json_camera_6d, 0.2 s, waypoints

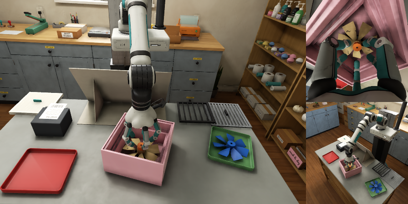R -45 134 695, -4 82 56, -27 54 -80, 58, tips 0 -37 147, 35 -11 147, 22 30 147, -22 30 147, -35 -12 147. Base. Camera 599, 5 -83 -56
{"arm": {"position": [-0.045, 0.134, 0.695], "rotation": [0.963, 0.185, -0.196, -0.266, 0.535, -0.802], "gripper": 0.058, "thumb": [0.000, -0.037, 0.147], "index": [0.035, -0.011, 0.147], "middle": [0.022, 0.030, 0.147], "ring": [-0.022, 0.030, 0.147], "little": [-0.035, -0.012, 0.147]}, "base": [0.000, 0.000, 0.000]}

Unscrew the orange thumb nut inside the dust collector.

{"arm": {"position": [-0.045, 0.138, 0.698], "rotation": [0.957, 0.199, -0.211, -0.286, 0.525, -0.802], "gripper": 0.058, "thumb": [0.000, -0.037, 0.146], "index": [0.036, -0.011, 0.147], "middle": [0.022, 0.029, 0.147], "ring": [-0.022, 0.030, 0.147], "little": [-0.035, -0.012, 0.147]}, "base": [0.000, 0.000, 0.000]}
